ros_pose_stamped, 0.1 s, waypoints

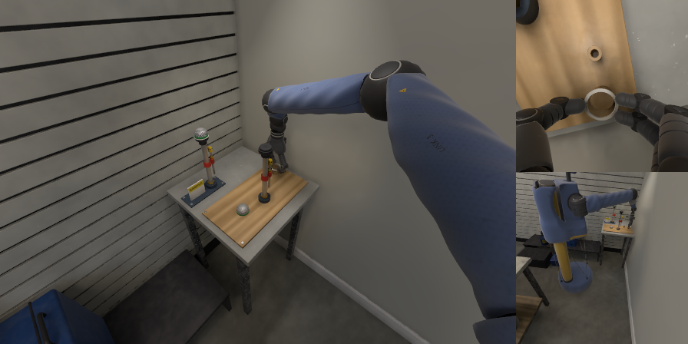R 952 94 806, 1 0 -100, 75 66 1, 44, tips 0 -36 160, 15 29 160, -15 31 160. Base. Head 11 40. Camera 142 15 1463, 74 15 -65, 20 -98 0
pose: {position: {x: 0.9518, y: 0.0938, z: 0.8064}, orientation: {x: 0.410, y: 0.912, z: 0.003, w: 0.002}}
gripper: {position: 0.0438}
thumb: {thumb_x: 0.0000, thumb_y: -0.0365, thumb_z: 0.1601}
index: {index_x: 0.0152, index_y: 0.0290, index_z: 0.1601}
middle: {middle_x: -0.0152, middle_y: 0.0306, middle_z: 0.1600}
base: {forward: 0.0000, left: 0.0000, turn_left: 0.000}
head: {pan: 0.200, tilt: 0.702}

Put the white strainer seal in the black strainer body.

pose: {position: {x: 0.9488, y: 0.0945, z: 0.8490}, orientation: {x: 0.410, y: 0.912, z: 0.003, w: 0.001}}
gripper: {position: 0.0290}
thumb: {thumb_x: 0.0000, thumb_y: -0.0338, thumb_z: 0.1595}
index: {index_x: 0.0152, index_y: 0.0270, index_z: 0.1589}
middle: {middle_x: -0.0152, middle_y: 0.0291, middle_z: 0.1599}
base: {forward: 0.0005, left: 0.0002, turn_left: 0.000}
head: {pan: 0.193, tilt: 0.705}
